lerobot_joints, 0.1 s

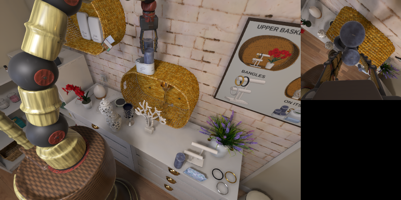R joints 8 18 14 70 2 76 -46, 682 -75 727, 5 3 -100, 62 -79 1, 63. Torso joints 537. Base. Camera -52 -469 1113, 63 33 -70, 46 -89 0
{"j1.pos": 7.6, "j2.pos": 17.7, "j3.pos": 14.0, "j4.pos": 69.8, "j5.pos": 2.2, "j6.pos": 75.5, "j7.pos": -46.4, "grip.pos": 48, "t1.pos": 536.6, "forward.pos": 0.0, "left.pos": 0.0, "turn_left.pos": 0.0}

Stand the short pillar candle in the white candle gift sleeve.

{"j1.pos": 4.6, "j2.pos": 20.2, "j3.pos": 13.2, "j4.pos": 67.6, "j5.pos": -3.2, "j6.pos": 78.2, "j7.pos": -41.7, "grip.pos": 43, "t1.pos": 536.7, "forward.pos": 0.0, "left.pos": 0.3, "turn_left.pos": 0.0}
